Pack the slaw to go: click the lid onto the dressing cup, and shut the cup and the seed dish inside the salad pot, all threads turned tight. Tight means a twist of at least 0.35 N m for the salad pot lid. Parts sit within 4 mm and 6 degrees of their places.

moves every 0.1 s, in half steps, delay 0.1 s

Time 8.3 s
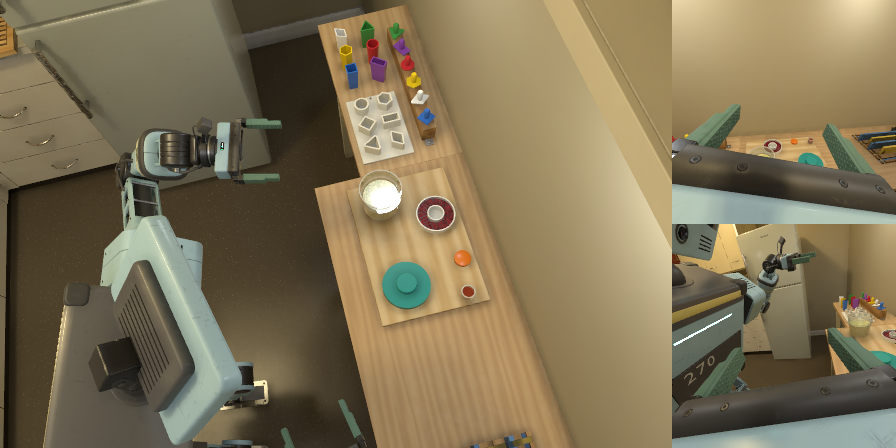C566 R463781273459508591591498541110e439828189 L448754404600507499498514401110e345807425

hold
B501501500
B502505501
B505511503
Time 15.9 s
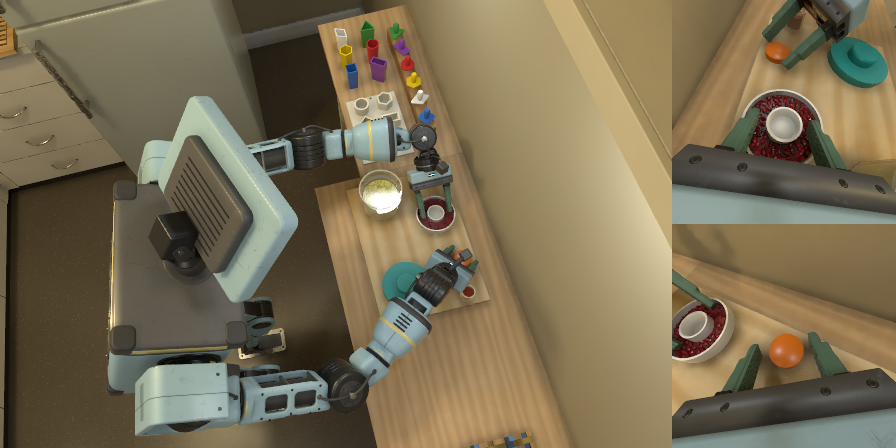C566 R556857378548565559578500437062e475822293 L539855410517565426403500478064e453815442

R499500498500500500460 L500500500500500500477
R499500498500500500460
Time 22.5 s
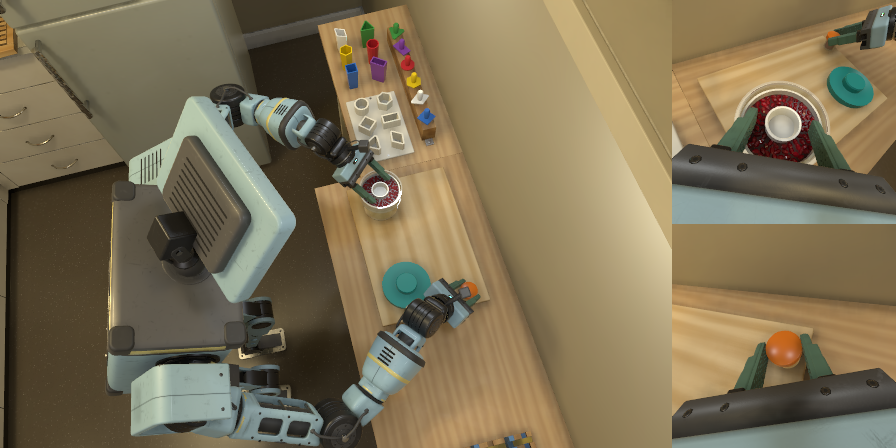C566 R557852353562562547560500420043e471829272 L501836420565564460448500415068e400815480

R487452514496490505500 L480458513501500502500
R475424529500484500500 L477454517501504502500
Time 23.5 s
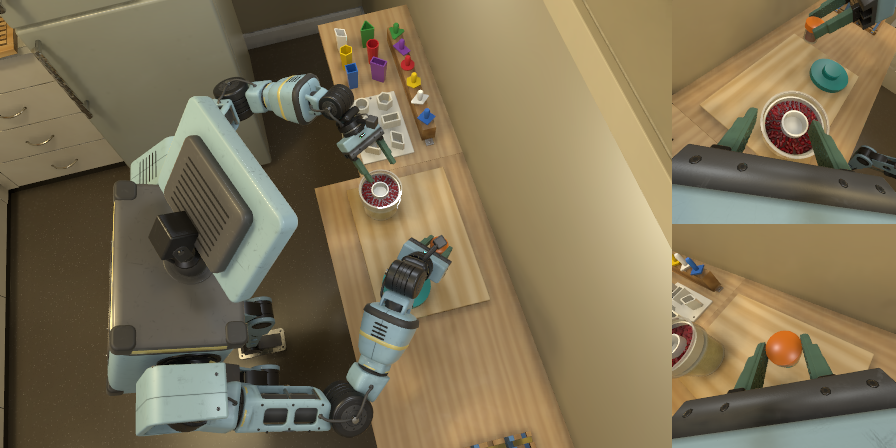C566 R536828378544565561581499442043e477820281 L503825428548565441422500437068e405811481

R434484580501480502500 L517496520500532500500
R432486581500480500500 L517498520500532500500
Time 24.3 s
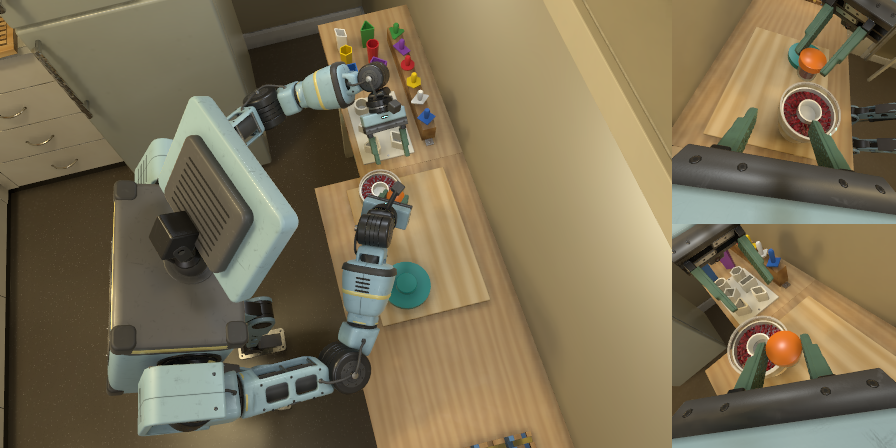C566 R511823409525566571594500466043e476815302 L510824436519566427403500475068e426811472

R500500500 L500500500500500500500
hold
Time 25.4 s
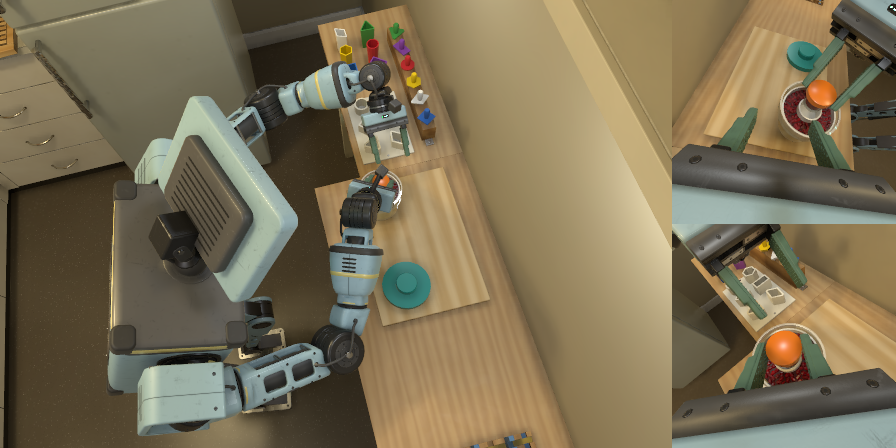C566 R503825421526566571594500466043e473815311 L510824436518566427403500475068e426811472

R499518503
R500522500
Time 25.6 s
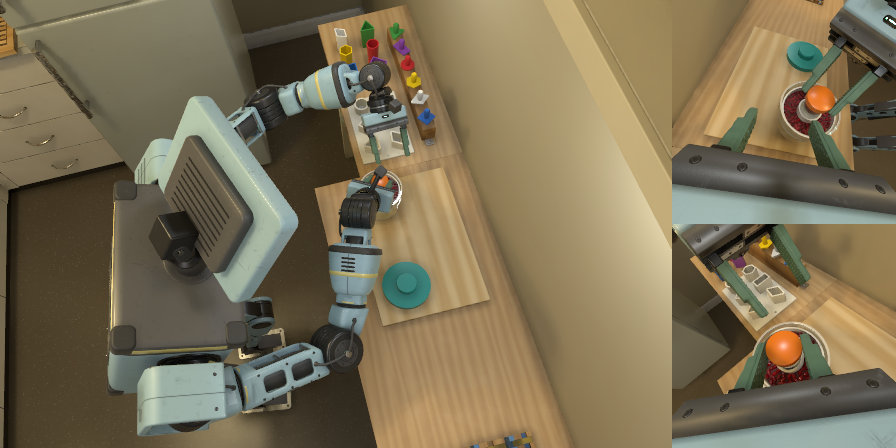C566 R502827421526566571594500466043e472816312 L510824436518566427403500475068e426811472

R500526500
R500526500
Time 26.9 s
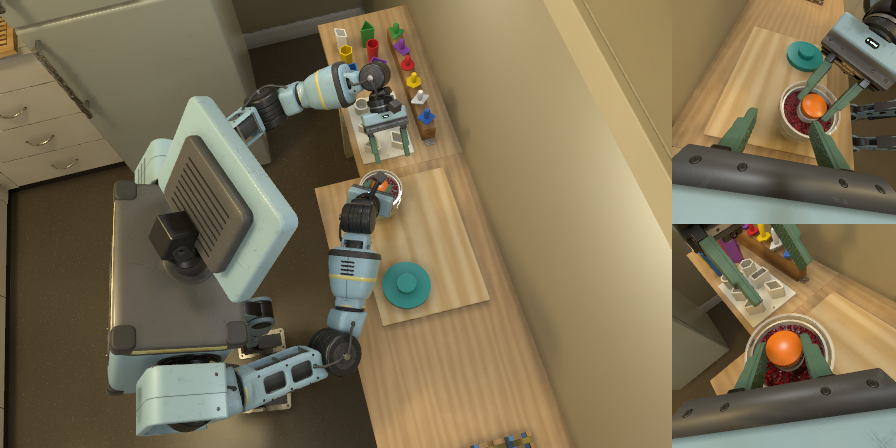C566 R502833421526565572594500466045e471819311 L510824436518566427403500475068e426811472

hold
hold
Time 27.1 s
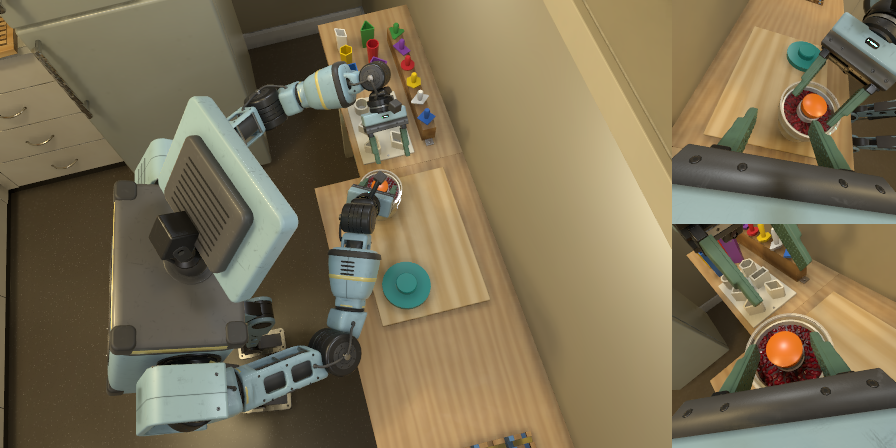C566 R502833421526565572594500466068e471819311 L510824436518566427403500475068e426811472

R501496497 L501500493501498502500
R497486490498500501500 L502496474506492503500
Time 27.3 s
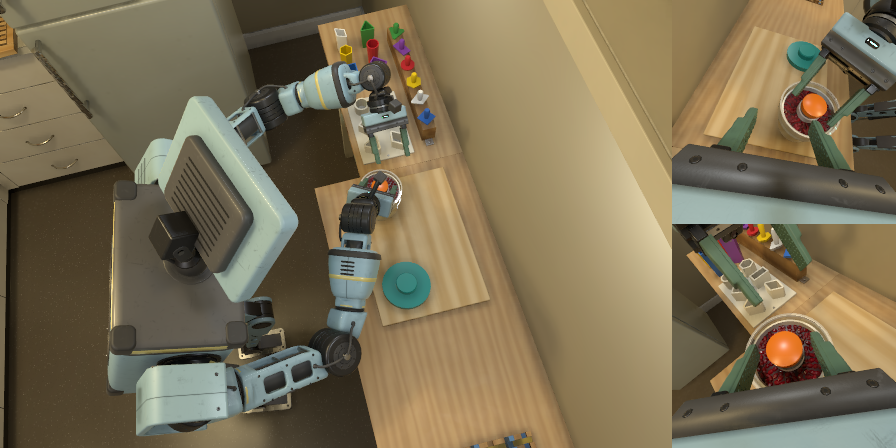C566 R502833421526565572594500466068e471819311 L510824436518566427403500475068e426811472

R495472473 L503492451512488510500
R496460446500504500500 L504492427518482513500
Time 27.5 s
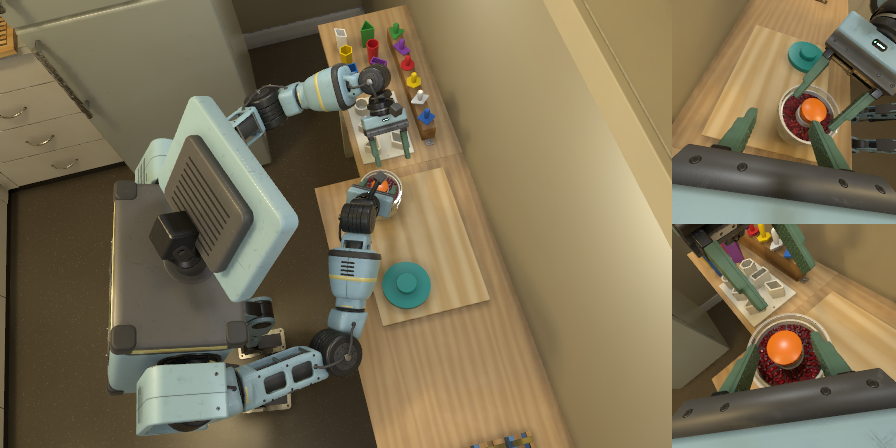C566 R502831420526565571594500466068e471819310 L510824433520568430404499472068e426811472

R497456422500510500500 L507496410522478516500
R498458406500512500500 L507502401523474517500
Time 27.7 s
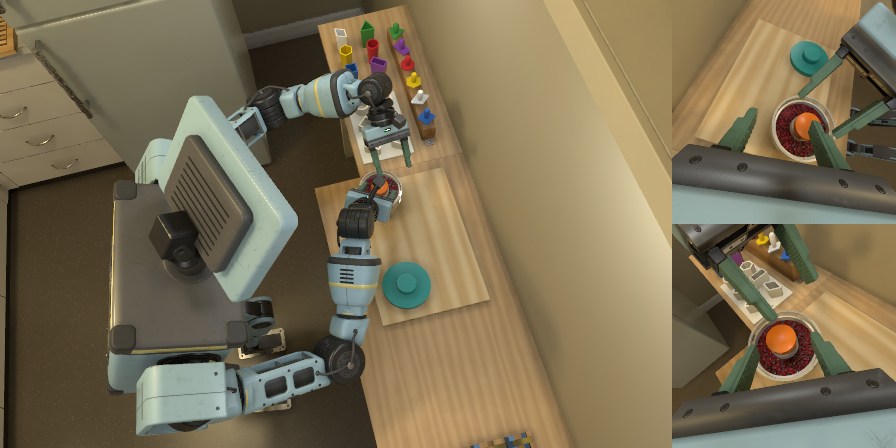C566 R501827413527565571593500464068e473819306 L510823424521574436406496465068e427810471

R497462397500512500500 L507508401524474519500
R500472394500512500500 L507516406524474519500
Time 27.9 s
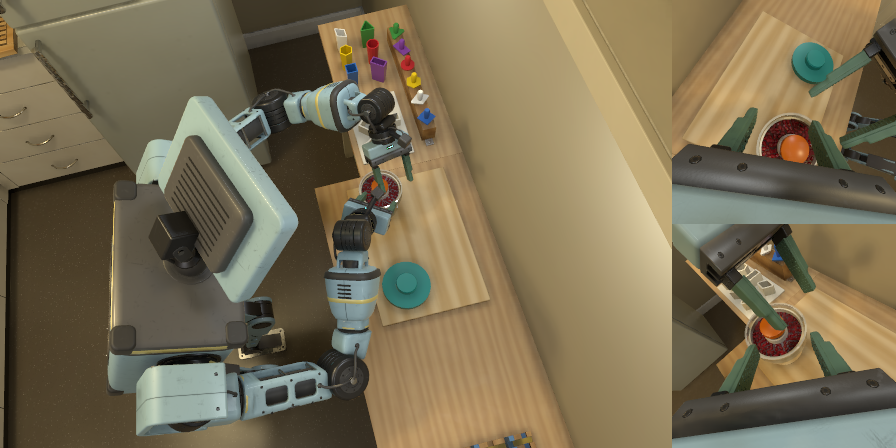C566 R501822403531565569592500460068e475819299 L511823414521581445411493456068e431809469

R502478393501512502500 L508522408523476517500
R500486389499512503500 L507526406525476516500
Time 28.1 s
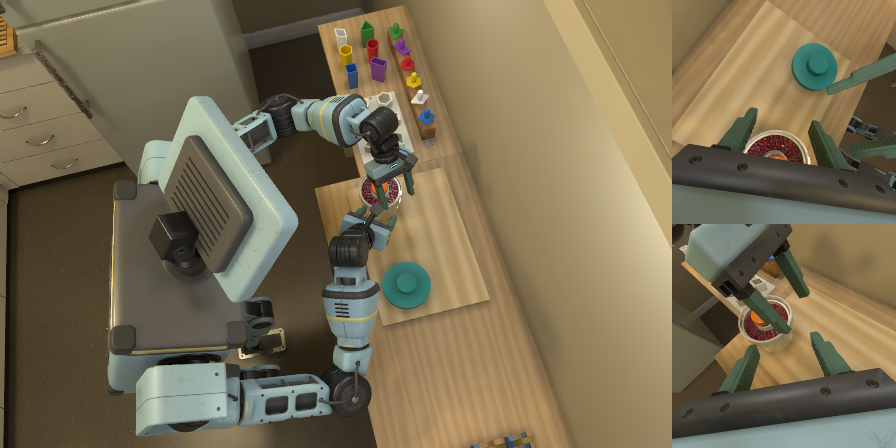C566 R501819391534565568590499456068e476821290 L512825404520587454416491447068e437808465

R502494388498512501500 L506530409525474516500
R504500387500512500500 L506534409523474517500
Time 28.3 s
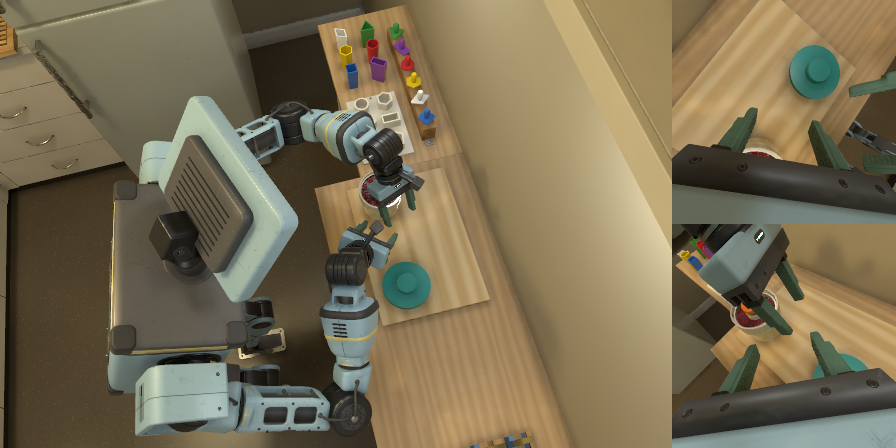C566 R500818380536565567588500452068e476822280 L512828394518592464421492439068e444808458

R506506388500512500500 L505540411524474519500
R507512390498514501500 L506544413524476519500
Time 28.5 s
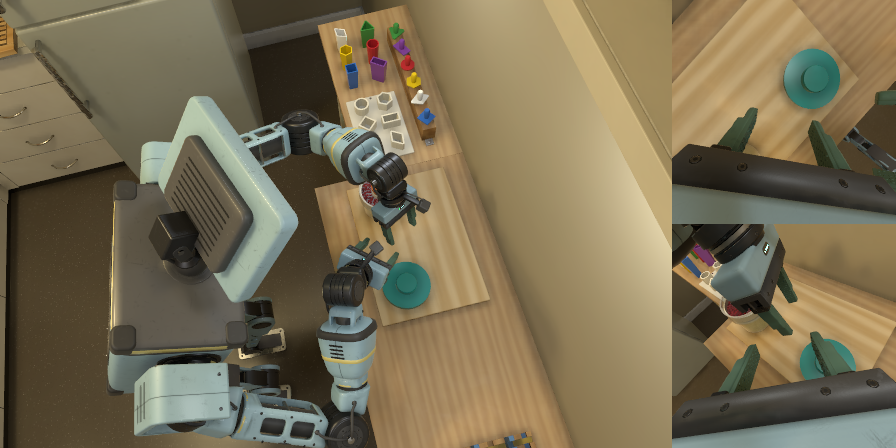C566 R501818365541565564585500447068e473824265 L513833382514596476430492429068e454807446

R507518390498514501500 L506548418523476517500
R508524392501512502500 L506554422523476517500
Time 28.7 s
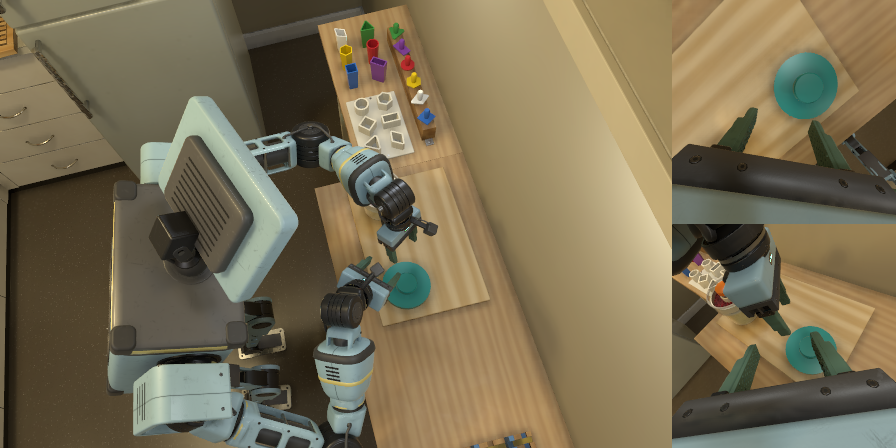C566 R501820353544565562582500443068e470825255 L514839373509599486437494423068e459807435

R510524400500510500500 L505556429522476516500
R509522423500508500500 L504548448517482511500
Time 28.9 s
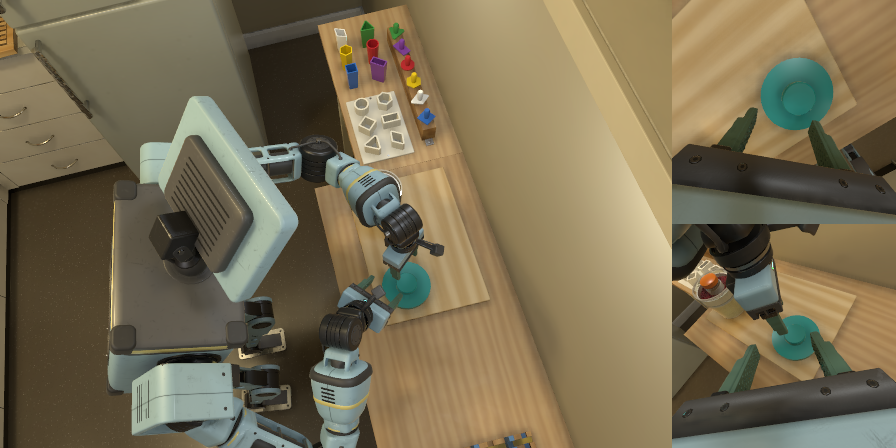C566 R502822344545565561580500440068e467825249 L514843367504600492443496418068e461807430

R505516450500506500500 L502534470511488508500
R502508478 L501516488
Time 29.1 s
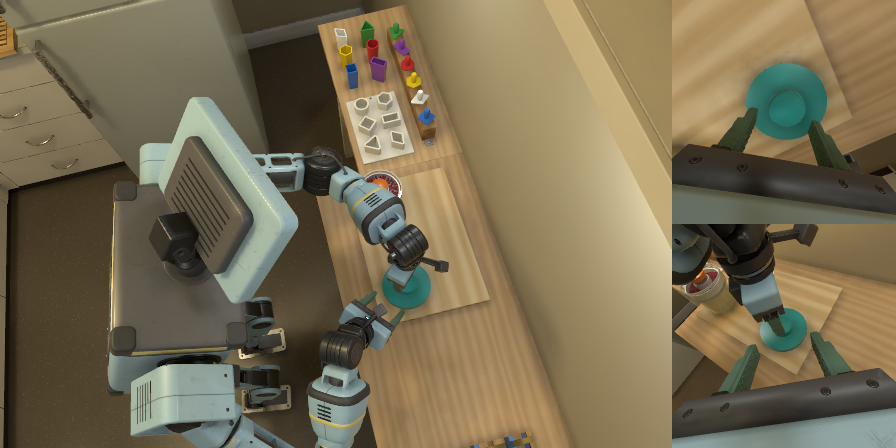C566 R503824336547565560578500438068e462826240 L515848361501600499448499415068e464807421

R502502495 L501504497
L501500502500500500500
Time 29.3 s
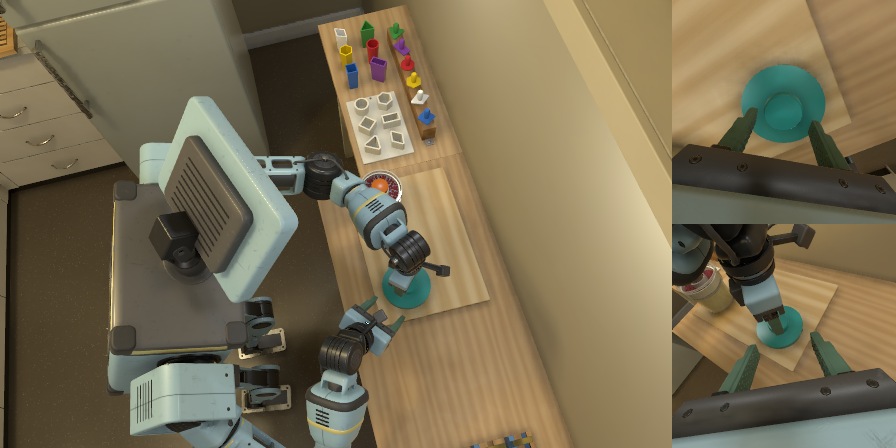C566 R503824335548565559578500438068e460826237 L515849361500600500449500414068e464807418

hold
hold
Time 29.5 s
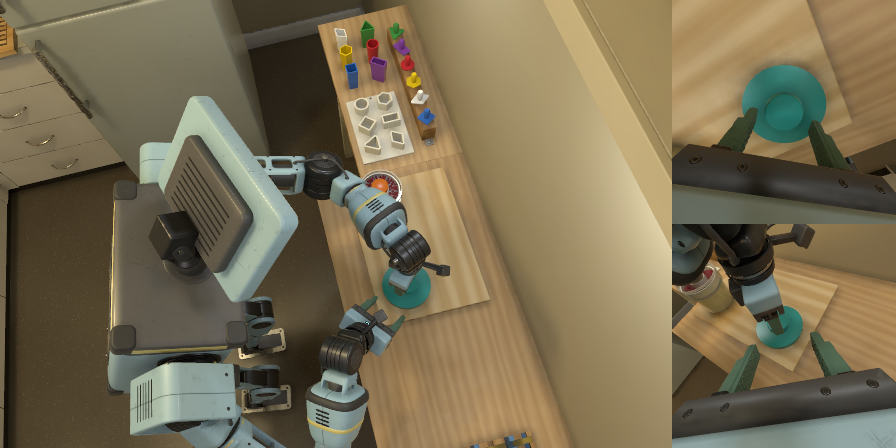C566 R503824335548565559578500437068e460826237 L515849361500600500449500414068e464807418

L500512500
L503522501
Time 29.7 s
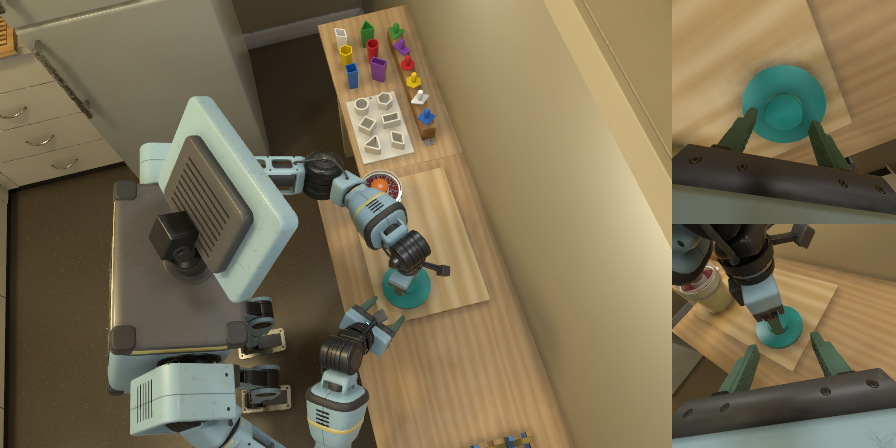C566 R503824335548565559578500437068e460826237 L515850361500600500449500414068e464807418

L504530503
L503528501
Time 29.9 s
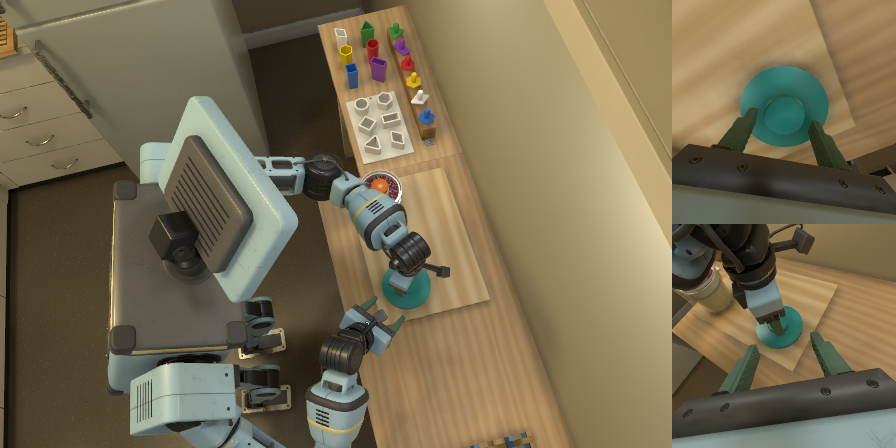C566 R503824335548565559578500437068e460826237 L515853361500600500449500414068e464809417

L500522500
L500512500
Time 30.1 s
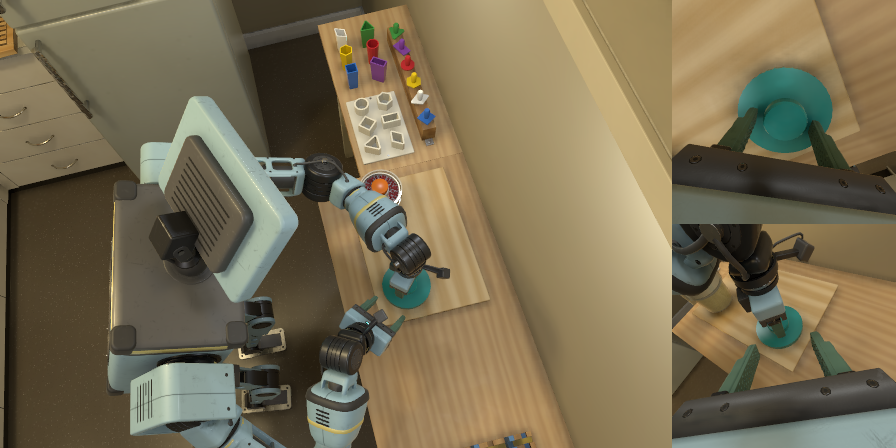C566 R503824335548565559578500437068e460826237 L515855361500600500449500414068e464809417

L500506500
hold
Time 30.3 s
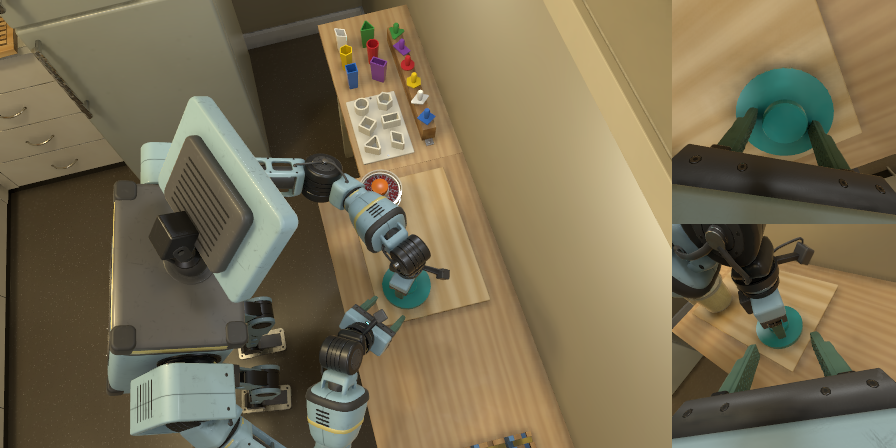C566 R503824335548565559578500437068e460826237 L515856361500600500449500414068e463810417

hold
hold
R500500500500500500540 L500500500500500500460
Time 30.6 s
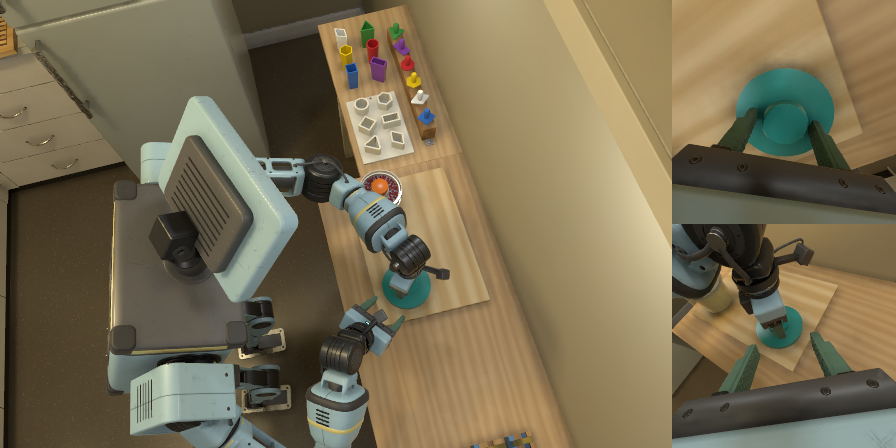C566 R503824335548565559578500437068e460826237 L515856361500600500449500414068e463810417

R500500500500500500540 L500500500500500500460
R500500500500500500535 L500500500500500500460
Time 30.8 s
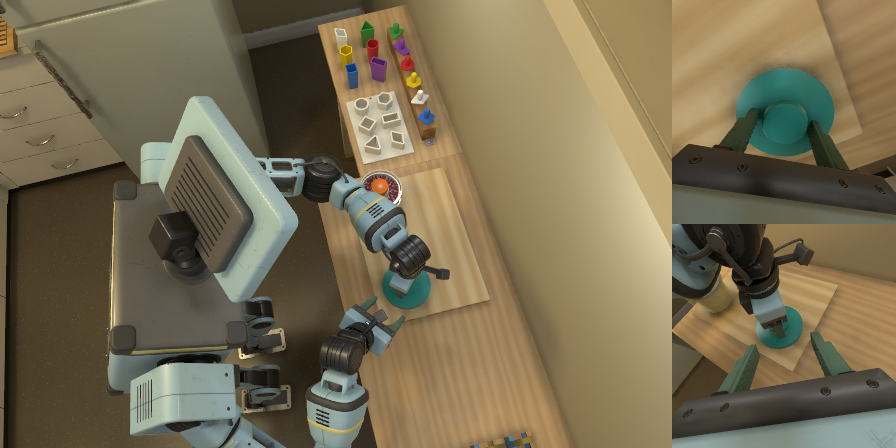C566 R503824335548565559578500437082e460826237 L515856361500600500449500414055e463810417

L500500500500500500490
L500500500500500500490
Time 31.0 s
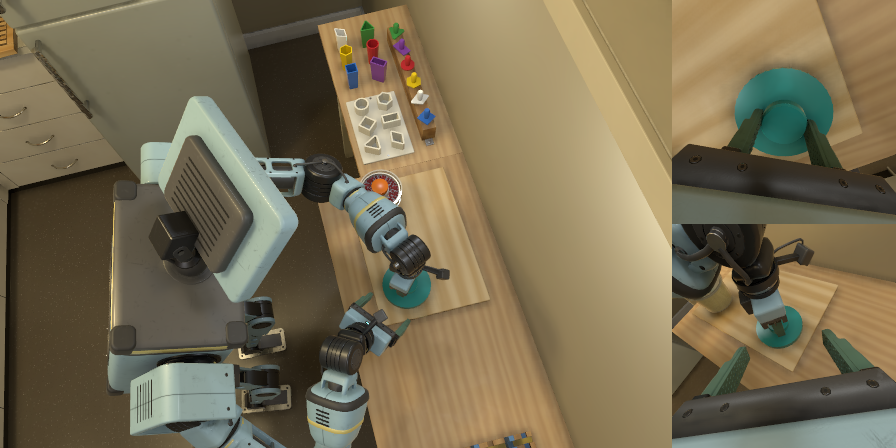C566 R503824335548565559578500437109e460826237 L515856361500600500449500414055e463810417

L500500500500500500490
R498500508 L499488503500496500500
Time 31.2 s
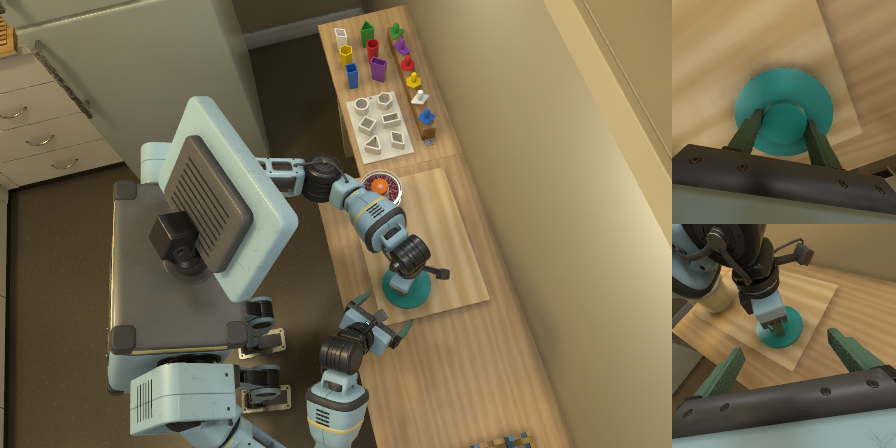C566 R503824335548565559578500437110e460826237 L515856361500600500449500414055e463810417

R494502523502498499500 L499468507500488500500
R491502543505494497500 L502444517500478500500
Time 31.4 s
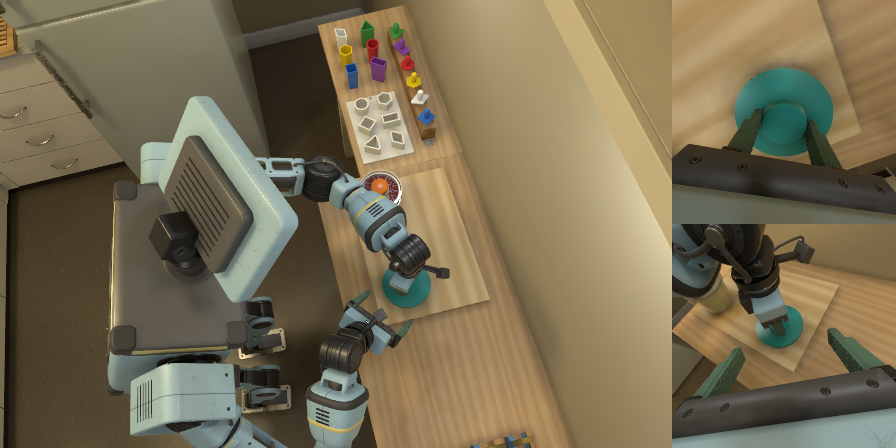C566 R503824336547565559578500438110e460826238 L515855361500600500451500413055e463810418

R491506559509490495500 L501424531500468500500e511448533
R492508570509488495500 L498418547500464500500e508424554
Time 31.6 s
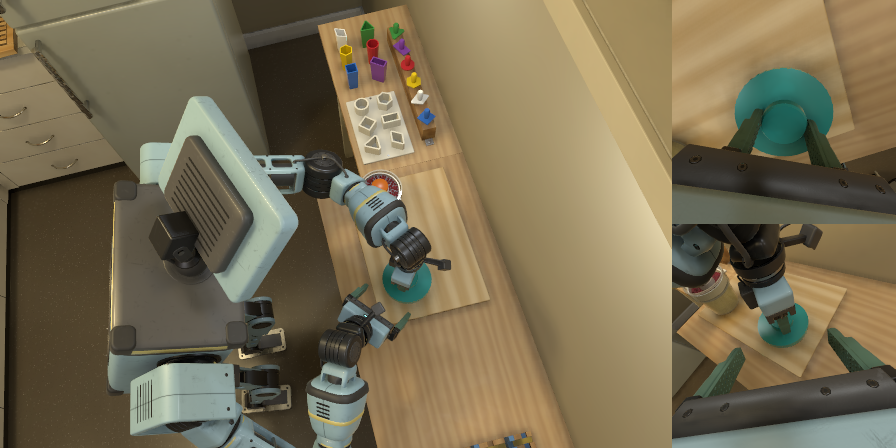C566 R502825341546563562580500440110e461827241 L515848364500600500460500408055e464808419

R494510574511488494500 L497424563500462500500e500426564
R495510575511488494500 L495434575500460500500e491434568
